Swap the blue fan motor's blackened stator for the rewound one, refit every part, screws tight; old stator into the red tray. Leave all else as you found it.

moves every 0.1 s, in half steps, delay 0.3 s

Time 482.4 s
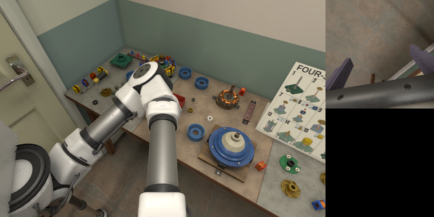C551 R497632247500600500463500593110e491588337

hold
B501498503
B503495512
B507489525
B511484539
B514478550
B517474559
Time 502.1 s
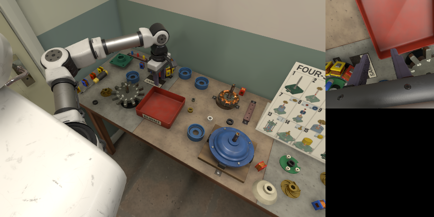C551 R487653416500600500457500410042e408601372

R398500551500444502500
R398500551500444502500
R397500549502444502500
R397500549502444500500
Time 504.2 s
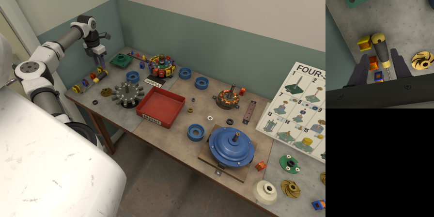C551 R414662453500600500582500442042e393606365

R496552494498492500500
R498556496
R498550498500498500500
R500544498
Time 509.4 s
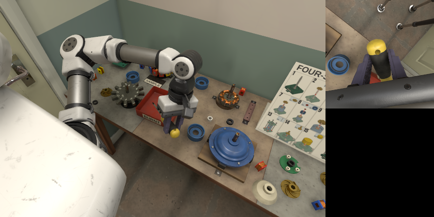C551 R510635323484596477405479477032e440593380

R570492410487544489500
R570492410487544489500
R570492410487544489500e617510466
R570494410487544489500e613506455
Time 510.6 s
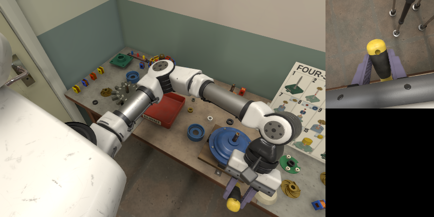C551 R544643277470583454416499554032e498616367

R509522515
R514502525508498495500
R518482533519500487500
R524470538527500484500
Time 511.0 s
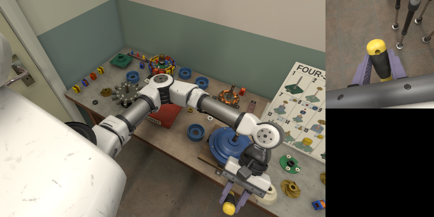C551 R545653278465577446416500554032e497624368

R527468542529500482500
R529472546531500482505
R531474552531500480500
R532480554531500480500
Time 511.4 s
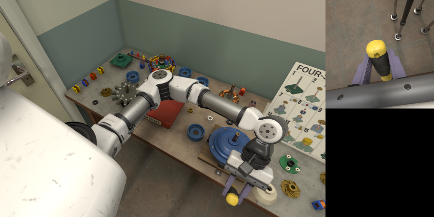C551 R548649284472586457416500554031e497614368

R534484556531500480500
R536490559533500480500
R534496556533500480500
R523502540523500487500
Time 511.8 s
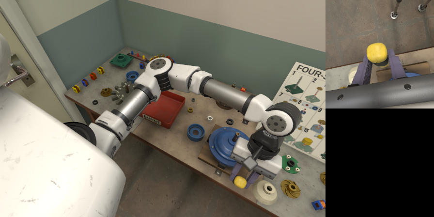C551 R555643294485596475416500554031e496602367

hold
hold
R500510502502498498505
R500510502
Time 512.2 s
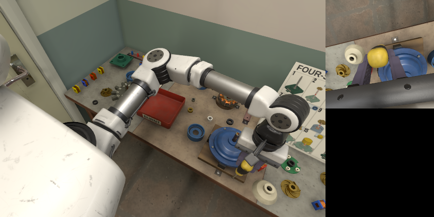C551 R560640303495600492416500554031e495597366

R500510502502500500500
hold
hold
R509510517510500495500
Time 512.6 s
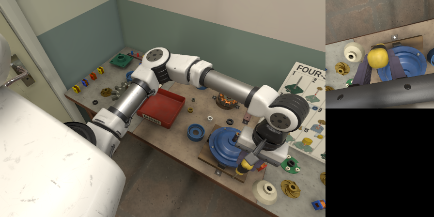C551 R560640303496600492416501554030e495597367

R516510529517500491500
R514510525514498493500
hold
hold
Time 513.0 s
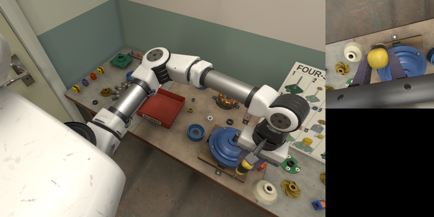C551 R561640304498600495416501554031e495595366

hold
R500512502504500500490
R500514502
hold
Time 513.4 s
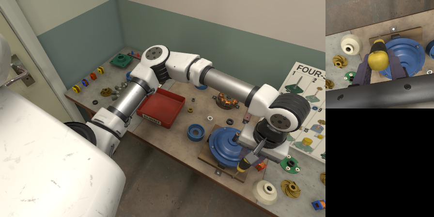C551 R563640306500600499415501553030e495594366

R500516502
hold
R500518502
hold
hold
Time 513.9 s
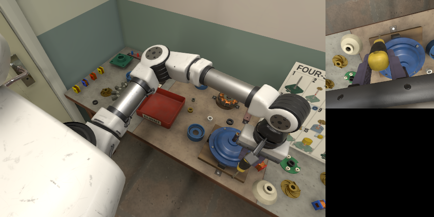C551 R563640306500600499415501553030e495594366

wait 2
R500508502
R498496500
R498474500502506500500
R498450496502516500500
R498436496500532500500
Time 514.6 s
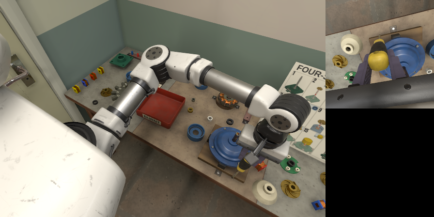C551 R563640307500600499415500553030e495594366

R500434498500548500500
R502442504498566500500
R506456506498574500500
R515476515500550502500
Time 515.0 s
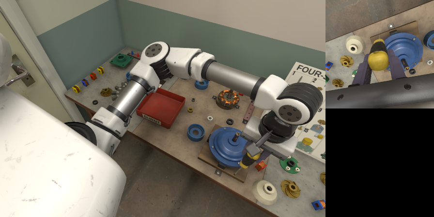C551 R562628306500600500429500570030e495590364

R522490526502520502500e498484494
R523500540500504500500e484472499
R519504545e482482505
R510504531
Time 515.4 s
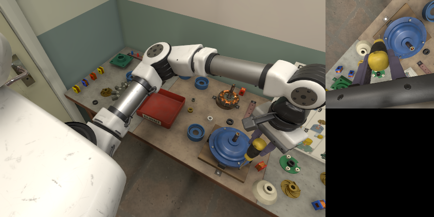C551 R566622310499600500458499591030e497589363

hold
hold
hold
R498506498
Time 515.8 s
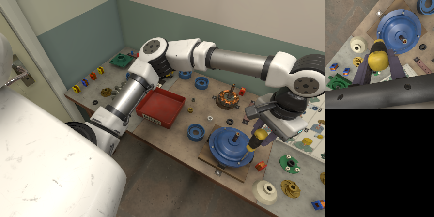C551 R568622315500600500458500591030e494587364

R496512496
R498514496
R498514498
R500516500
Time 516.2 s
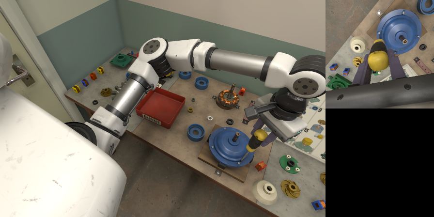C551 R567623315500600500458500591030e494587364

R500516500500492500500
R500510500500452500500
R500510500500408500500
R502510500500384500500
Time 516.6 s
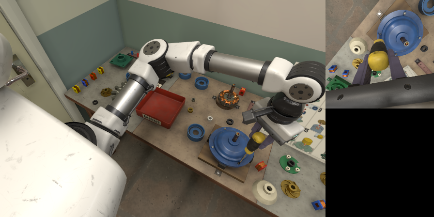C551 R567626314500600500453500588030e494588364

R502510500502380500500
R500508500500380500500e490478495
R500508502500380500500e492492501
R500508502500380500500e498502504
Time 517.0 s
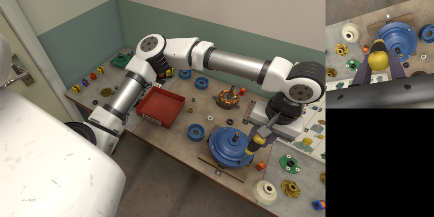C551 R567626314499600500407499538030e492582363

R500508500500378500500e500506504
R500508500502378500500e500506502
R500508500502380500500e500506502
R500508500502380500500e500506504
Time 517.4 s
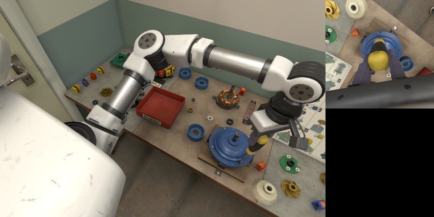C551 R567626315499600500411499455030e492581363

R500508500502380498500e500506504
R500508500502378498500e496496500
R502508500500378498500e498502502
R502508500500378500500e496498502
